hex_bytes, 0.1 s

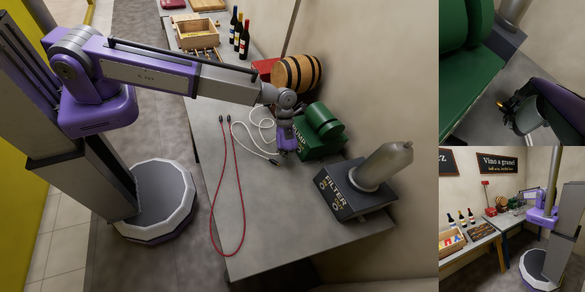R 275 659 460, 2 99 11, 23 11 -97, 13, tips 14 34 122, 24 62 123, 6 61 123, -8 28 64, -17 31 56. Base. Camera 1522, 1 80 59, 100 -1 0

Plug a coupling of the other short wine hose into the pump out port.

82B8028007F57E87FAFFF8048157F48007F17F38027F97F4800800800800800800800800800
